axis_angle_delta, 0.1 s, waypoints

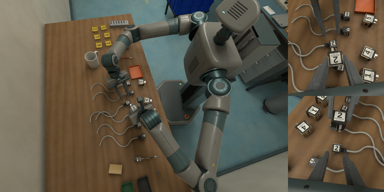R 562 172 856, -24 44 -87, 88 48 0, 39. L 502 270 888, 24 -44 -87, -88 -48 0, 40. Camera 515 490 1650, -9 -37 -92, -100 7 7

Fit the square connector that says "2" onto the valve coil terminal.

right position: -0.7 1.0 -1.3; rotation: -0.36 0.89 -0.27 0.3
left position: 0.0 0.1 0.0; rotation: -0.85 -0.30 -0.43 0.1; gripper: 0.0
